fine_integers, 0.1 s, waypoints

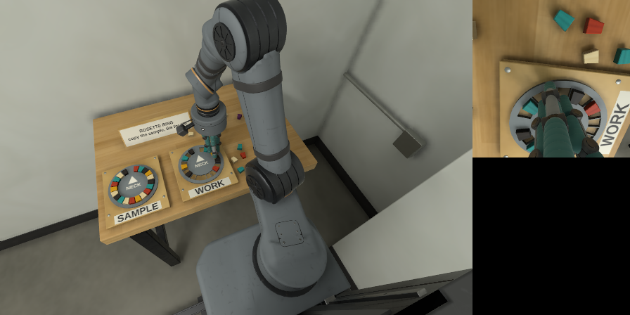R 470 43 34, 0 0 -100, -63 -78 0, 17. Base. Head -22 56. Camera 6 142 682, 52 -21 -83, -37 -93 0
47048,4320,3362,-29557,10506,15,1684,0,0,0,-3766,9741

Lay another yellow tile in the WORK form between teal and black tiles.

47043,4348,3328,-29564,10510,7,2101,-4,1,4,-3750,9714
